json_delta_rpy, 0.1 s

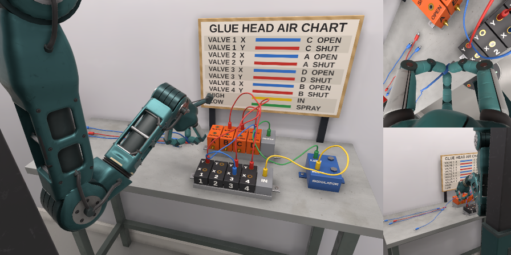R 424 -48 118, 36 2 -93, -89 -30 -34, 10, tips 0 -12 136, 10 6 135, -14 8 136. Base. Camera -189 -326 534, 80 35 -48, 37 -93 -5

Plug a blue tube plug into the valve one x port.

{"arm": {"position": {"x": -6.6, "y": -8.7, "z": -8.3}, "rotation": {"roll": 6.9, "pitch": 0.7, "yaw": -4.4}, "grip": 0.00}}
